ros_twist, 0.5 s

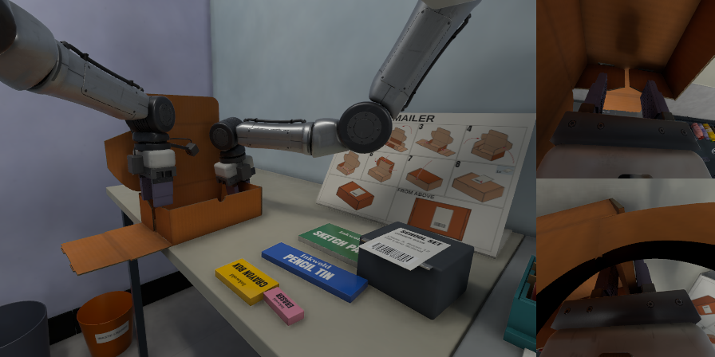R 493 -77 40, 1 -20 -98, 2 -98 20, 27. L 490 150 82, -1 1 -100, -100 0 1, 53. Base. Camera -85 368 260, 70 -67 -23, -69 -72 1

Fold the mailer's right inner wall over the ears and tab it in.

right_twist: {linear: {x: 0.000, y: 0.002, z: 0.001}, angular: {x: 0.00, y: 0.01, z: 0.01}}
right_gripper: {position: 0.015}
left_twist: {linear: {x: 0.000, y: 0.000, z: 0.000}, angular: {x: 0.00, y: 0.00, z: 0.00}}
left_gripper: {position: 0.054}
cmd_vel: {linear: {x: 0.000, y: 0.000}, angular: {z: 0.000}}
